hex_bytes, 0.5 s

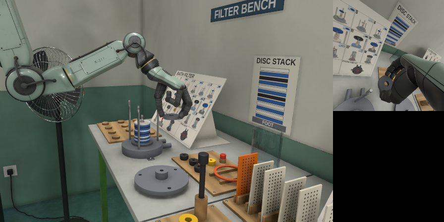R 22 208 856, 2 100 0, 99 -2 -14, 48, tips 20 21 149, 31 87 150, 8 89 150, -14 51 68. Base. Camera 353, 0 23 97, 100 -1 0

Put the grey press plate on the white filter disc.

893344744800800800B58800800800800800800800800800800800800800800800
